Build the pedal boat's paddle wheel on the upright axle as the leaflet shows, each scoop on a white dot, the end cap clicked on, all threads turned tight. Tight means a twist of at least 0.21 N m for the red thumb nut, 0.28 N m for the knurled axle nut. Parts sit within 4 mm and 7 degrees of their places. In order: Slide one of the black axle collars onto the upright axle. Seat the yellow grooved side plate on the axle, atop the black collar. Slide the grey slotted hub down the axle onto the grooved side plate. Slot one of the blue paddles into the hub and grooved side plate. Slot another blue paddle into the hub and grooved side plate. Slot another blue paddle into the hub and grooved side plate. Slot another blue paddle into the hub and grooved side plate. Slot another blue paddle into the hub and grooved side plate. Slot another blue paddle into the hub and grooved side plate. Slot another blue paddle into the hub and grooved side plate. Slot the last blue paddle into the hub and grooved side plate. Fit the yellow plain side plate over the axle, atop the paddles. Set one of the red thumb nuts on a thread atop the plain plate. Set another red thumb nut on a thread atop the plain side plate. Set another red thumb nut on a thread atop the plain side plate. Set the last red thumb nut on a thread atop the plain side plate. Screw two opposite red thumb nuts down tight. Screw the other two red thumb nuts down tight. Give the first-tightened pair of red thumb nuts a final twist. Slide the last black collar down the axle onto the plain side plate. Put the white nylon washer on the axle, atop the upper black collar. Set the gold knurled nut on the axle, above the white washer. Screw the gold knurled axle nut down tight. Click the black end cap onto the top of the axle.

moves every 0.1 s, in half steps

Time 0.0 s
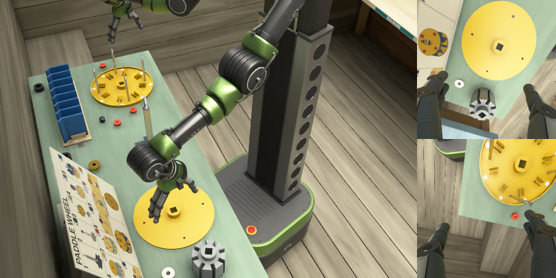C545 R408767670500600500424500435126t500425646i512574647m488574647e474704626 L472767447500600500576500565126t500575645i512426647m488426647e520680488

R502498499t500501500i500499500m500499500 L503498501t500499500i500501500m500501500
R503496474504488503500t500509500i500491500m500491500 L493496494500512513500t500491500i500509500m500509500
R504492434508470507500t500512500i500488500m500488500 L480490485500530533500t500488500i500512500m500512500
R508488390510450513500t500511500i500489500m500489500 L472480478501550553500t500489500i500511500m500511500
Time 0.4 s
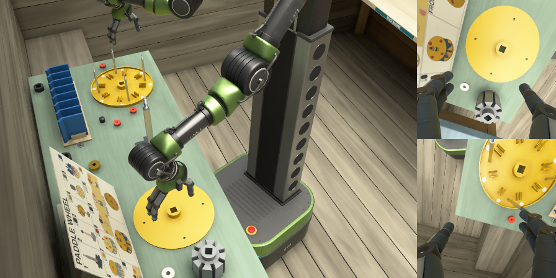C545 R408767664498600502430500428111t500435646i512563647m488563647e477704624 L469766446490600500581508558112t500565646i512436647m488436647e522682489

R512482362512436516500t500510499i500490499m500490499 L474468477497568563500t500489500i500511500m500511500
R514480347511430519500t500511500i500489500m500489500 L484452481491578566500t500489500i500511500m500511500
R513480344510426522500t500511500i500489500m500489500 L498438490484586565500t500489500i500511500m500511500
R513482344507426523500t500512500i500488500m500488500 L514424502479590559500t500489500i500511500m500511500
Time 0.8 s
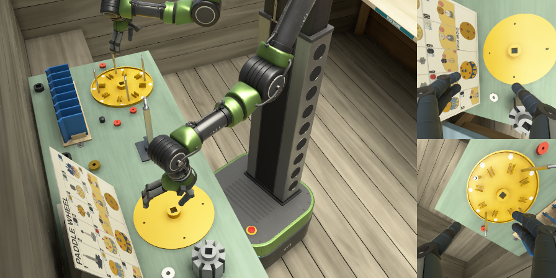C545 R409763639486599506464501407086t500448646i512551647m488551647e495707616 L466758443456590508589542517086t500552646i512449647m488449647e534692495

R511482345505424524500t500511500i500489500m500489500 L532416512471592551500t500489500i500511500m500511500
R511482345503426525500t500511500i500489500m500489500 L549410519464594541500t500489500i500511500m500511500
R509482345499426525500t500501500i500499500m500499500 L565408525457594536500t500497500i500502500m500502500
R509482345496426524500t500508499i500494499m500494499 L582406530452594525500t500489498i500509499m500509499
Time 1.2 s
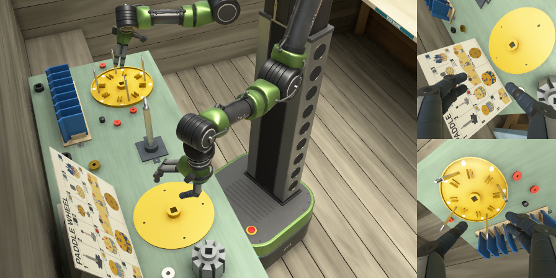C545 R410761617473596501500501400066t500458646i512541647m488541647e510707618 L471745445443581518575559469067t500542646i512459647m488459647e547700505

R509484345493424523500t500504500i500496500m500496500 L598404534447592518500t500497500i500502500m500502500
R510484352491426524500t500505500i500495500m500495500 L610404537442588508500t500489498i500509499m500509499
R510486362490432520500t500507499i500494500m500494500 L615404539438584500500t500502500i500500501m500500501
R508488395490448516500t500515497i500489498m500489498 L619406537437578492500i500499500m500499500
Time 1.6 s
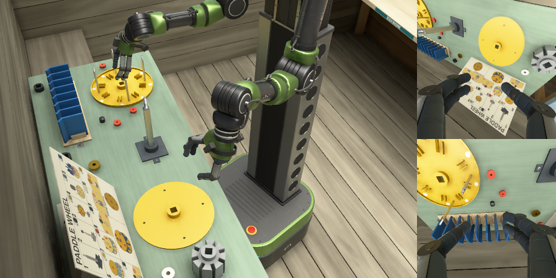C545 R412758592464592485541501409056t500463645i512536647m488536647e516706624 L488729451448583520542545421053t500534645i512465646m488465646e560706517

R504492438t500499500i500499500m500499500 L620406534439570487500
Rt500495501i500503500m500503500 L616410531440562482500
Ri500505501m500505501 L608416527444552480500
L583436521457538483500
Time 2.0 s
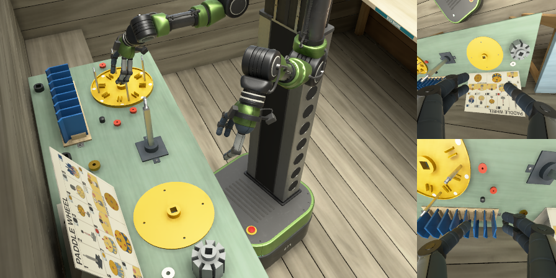C545 R412757584463590477552500415053t500464645i512535646m488535646e516705626 L508714456461592506510511401060t500539645i512462647m488462647e569707529

R500500500 L550462512
hold
hold
hold
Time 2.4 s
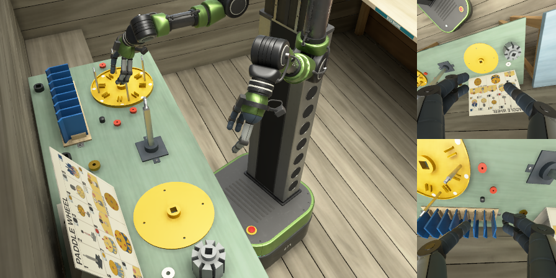C545 R412757584463590477552500415055t500463645i512535647m488535647e516705626 L514710457466594500501500400060t500539645i512462647m488462647e572707533

hold
hold
hold
R504498503 L504498505
R504498505 L504498505
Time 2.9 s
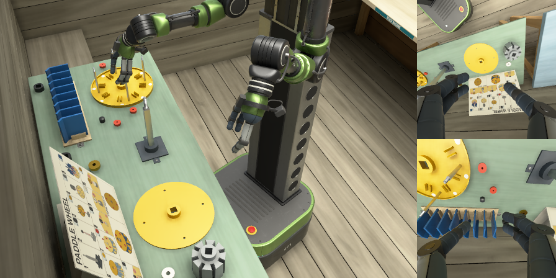C545 R412757584463590477552500415055t500463645i512535647m488535647e516705626 L514710457466594500501500400060t500539645i512462647m488462647e572707533

hold
hold
R501498502
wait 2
B501499500
B509495500
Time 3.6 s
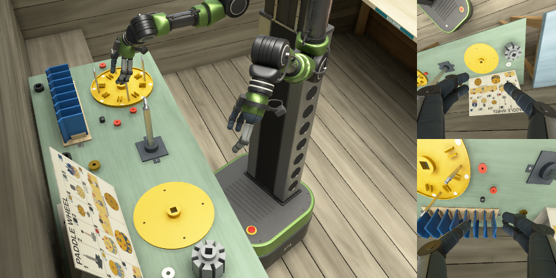C545 R412757584463590477552500415055t500463645i512535647m488535647e516705626 L514710457465594500501500400060t500539645i512462647m488462647e572707533

B522487500
B535479500
B543474500
B545473500
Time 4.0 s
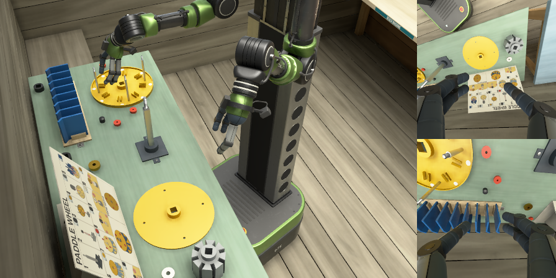C545 R399756582462590477552500415055t500463645i512535647m488535647e502705623 L501709455465594500501500400060t500539645i512462647m488462647e557707531

B541475500
B530481500
B515490500
hold
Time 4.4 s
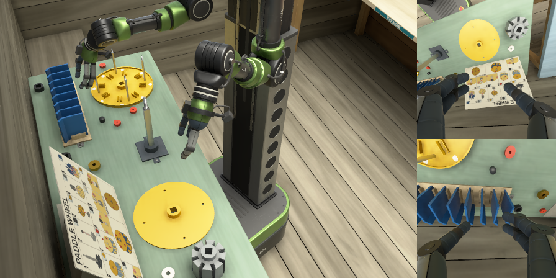C545 R380758579463590477552499415055t500463645i512535647m488535647e487705621 L482710452466594500501500400060t500539645i512462647m488462647e542707529

hold
hold
hold
hold
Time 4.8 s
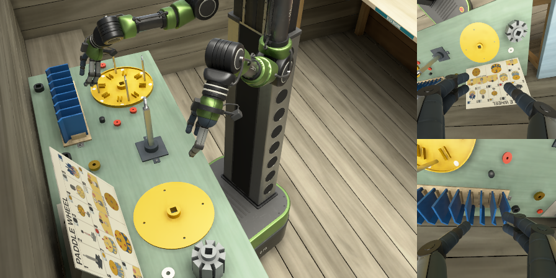C545 R384756580462590477552500415055t500463645i512535647m488535647e487705621 L487709453465594500501500400060t500539645i512462647m488462647e543707529

hold
hold
hold
hold
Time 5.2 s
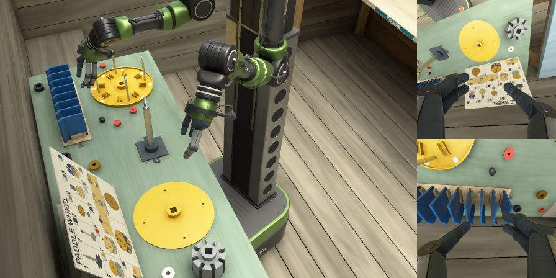C545 R382757579463590477552500415055t500463645i512535647m488535647e487705621 L484710452466594500501500400060t500539645i512462647m488462647e542707529

hold
hold
hold
R489510468500494500500
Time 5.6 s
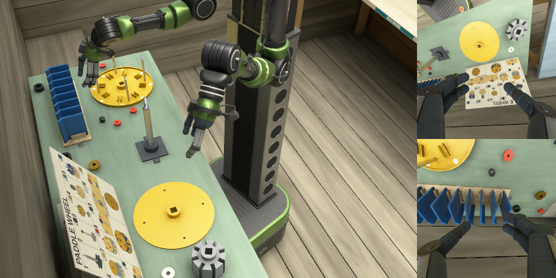C545 R383757579463590477552500415055t500463645i512535647m488535647e487705621 L485710452465594500501500400060t500539645i512462647m488462647e542707529

R482520433500486500500
R473530400500480500500
R469534382500478500500
R467536374500476500500
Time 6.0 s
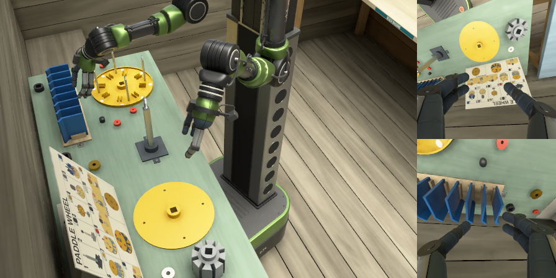C545 R379761566465590474560500420055t500463645i512535647m488535647e478707617 L485710452466594500501500400060t500539645i512462647m488462647e542707529

R466536372500476500500
R466536372498474501500
R466536372497474499500
R469542373497474499500
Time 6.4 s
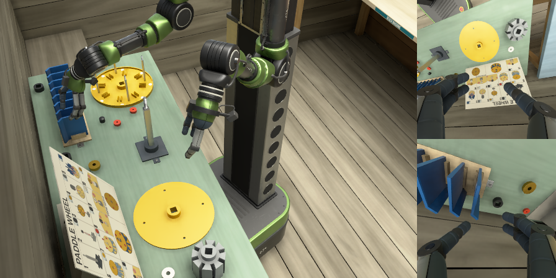C545 R373768544469590470570500429055t500463645i512535647m488535647e466707607 L485710452466594500501500400060t500539645i512462647m488462647e542707529

R470550379500476500500
R476576407500482500500
R484600439500488500500
R493614470
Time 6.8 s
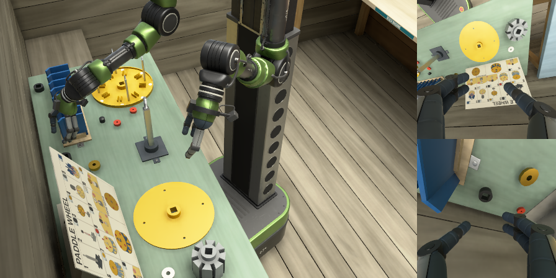C545 R369779526473590467578500437055t500463645i512535647m488535647e454705595 L485710452466594500501500400060t500539645i512462647m488462647e542707529

R499610489
R504576500
hold
R504512503
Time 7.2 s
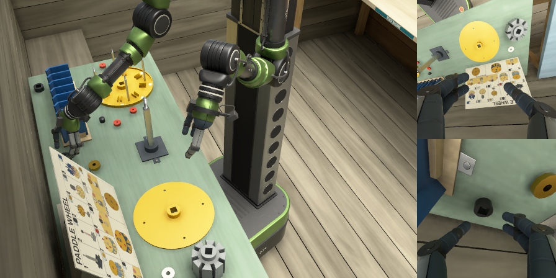C545 R368794525473590466579500438055t500463645i512535647m488535647e449703589 L485710452466594500501500400060t500539645i512462647m488462647e542707529

hold
hold
hold
R500490504500514500500
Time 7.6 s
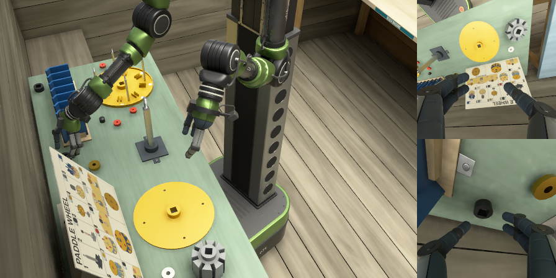C545 R369794525473590466579500438055t500463645i512535647m488535647e449703589 L485710452466594500501500400060t500539645i512462647m488462647e542707529

R499486507498528501500
R499490507498536501500
R499500507498534501500
R498504505500522500500
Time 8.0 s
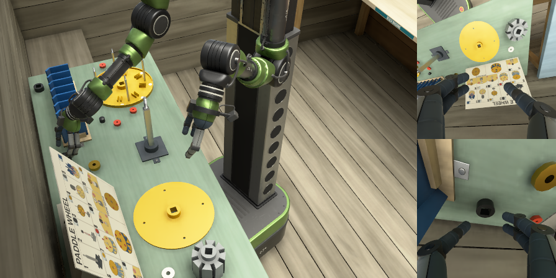C545 R368793526467590471566500425055t500463645i512535647m488535647e449702587 L485710452466594500501500400060t500539645i512462647m488462647e542707529

R499502503500512500500
hold
hold
hold
R501514502
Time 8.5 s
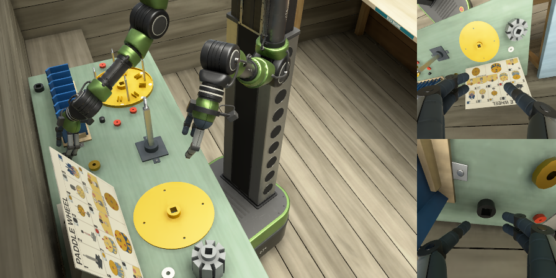C545 R368794526466590472563500423055t500463645i512535647m488535647e448701585 L485710452466594500501500400060t500539645i512462647m488462647e542707529

R501530502
R501542502
R500544500t500501500i500499500m500499500
R501534502t500504500i500497500m500497500
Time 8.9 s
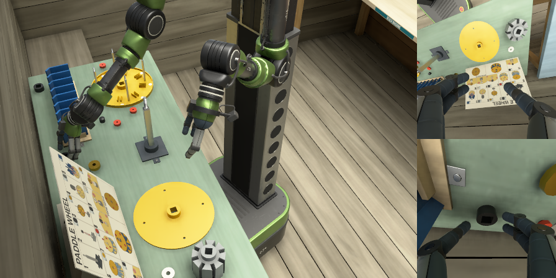C545 R368799526466590472563500423055t500463645i512535647m488535647e444699581 L485710452466594500501500400060t500539645i512462647m488462647e542707529

R503522501t500501500i500499500m500499500
R504510503
hold
R502502504502500499500
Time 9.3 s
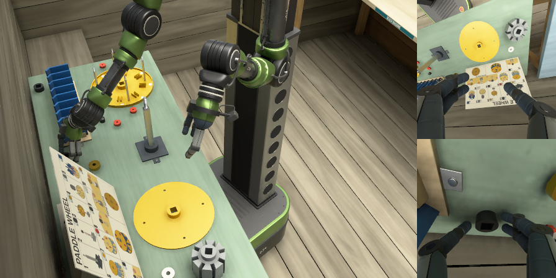C545 R368802526466590471563499423052t500465645i512533646m488534647e442698579 L485710452465594500501500400060t500539645i512462647m488462647e543707529

Rt500504500i500496500m500496500
Rt500512500i500489500m500488500
Rt500512500m500488500
Rt500507500i500488500m500490500
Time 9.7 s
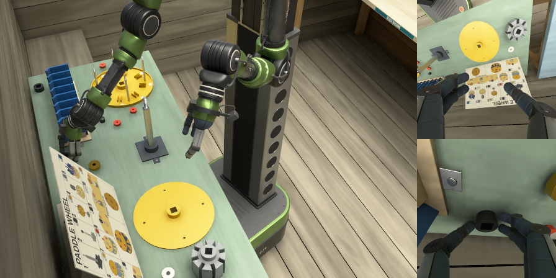C545 R368802526466590472563499423036t500474646i512528646m488526647e441697578 L485710452465594500501500400060t500539645i512462647m488462647e542707529

Rt500501500i500495500m500499500
Rt500502499i500501500m500498499
Rt500511497i500495499m500492498
Rt500520493i500487496m500485495
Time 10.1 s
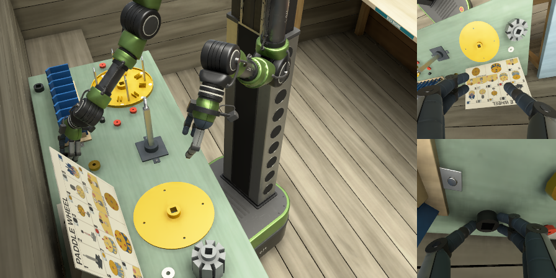C545 R368802526466590472563499423033t500476645i512526646m488525647e441697578 L485710452465594500501500400060t500539645i512462647m488462647e542707529

Rt500524490i500481494m500480493
Rt500522491m500479493
hold
hold
R511474504500494500500
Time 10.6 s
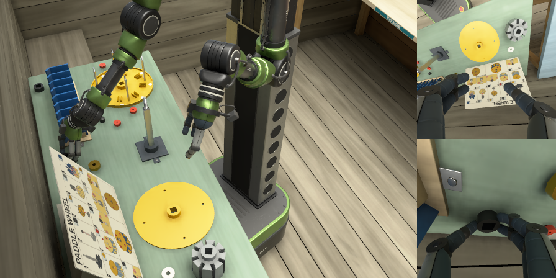C545 R368803526466590472563500423031t500477644i512526646m488525647e441697578 L485710452465594500501500400060t500539645i512462647m488462647e542707529

R522444505500486500500
R541412507500476500500t500519493i500483496m500480494
R561396513500466500500t500515495i500486497m500483495
R578386516500456500500t500518494i500484496m500482494
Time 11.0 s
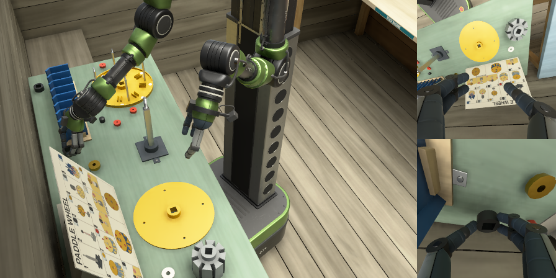C545 R373792527470590469571500430031t500477645i512526646m488525647e453704591 L485710452466594500501500400060t500539645i512462647m488462647e542707529

R588380518500448500500t500520492i500482494m500480493
R593378518498444501500t500521492m500479493
R597378518498442501500
R602382519498440501500
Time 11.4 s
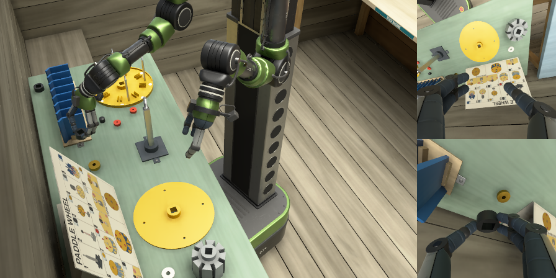C545 R386775529479590462587499450031t500477645i512525646m488525647e468707609 L485710452465594500501500400060t500539645i512462647m488462647e542707529

R607384520500436500500
R613390520500432500500
R618396520500430500500
R622404520500426500500
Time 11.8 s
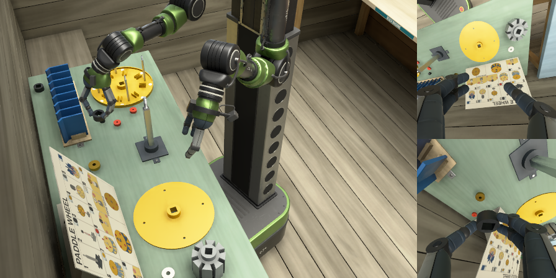C545 R406754532495590457599500489031t500477645i512525646m488525647e479706623 L485710452466594500501500400060t500539645i512462647m488462647e542707529

R627412520500422500500
R634422521499418498500
R638432521499416498500
R629450521497422499500
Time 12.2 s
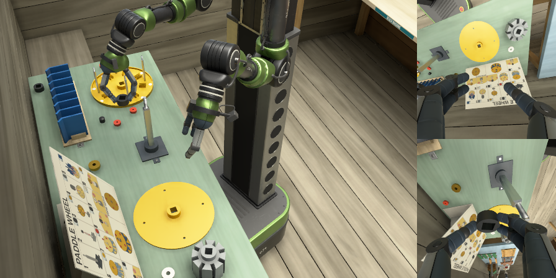C545 R428741536514591460594500533031t500477645i512525646m488525647e485703634 L485710452466594500501500400060t500539645i512462647m488462647e542707529

R610470517497434499500
R577486513497454499500
R543494506499474498500
R517498503499488498500
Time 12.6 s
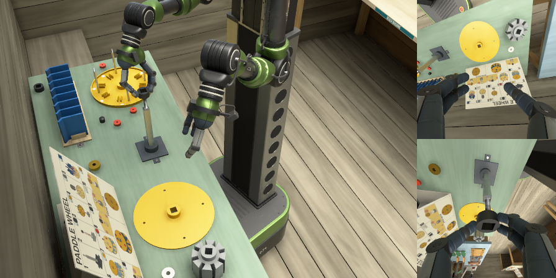C545 R443737538525590466580500560031t500477645i512525646m488525647e488701640 L485710452465594500501500400060t500539645i512462647m488462647e542707529

R505500502t500515495i500487496m500484495
Rt500514496m500485496
hold
R501500502t500515495
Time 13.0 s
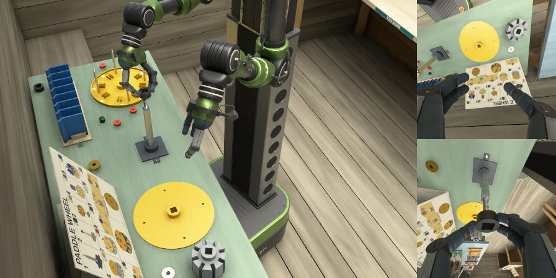C545 R443737538527590466579500561031t500476645i512525646m488525647e488701640 L485710452466594500501500400060t500539645i512462647m488462647e542707529

R499502503504502500500
R496508502506504499500
R496524502
R498540501
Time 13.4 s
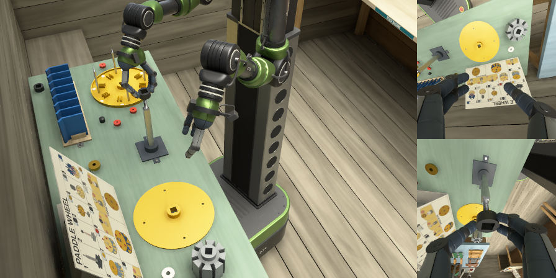C545 R443738538527591467580498560031t500476645i512525646m488525647e487701639 L485710452465594500501500400060t500539645i512462647m488462647e542707529

R499554503
R501558502
R502554504
R502546504
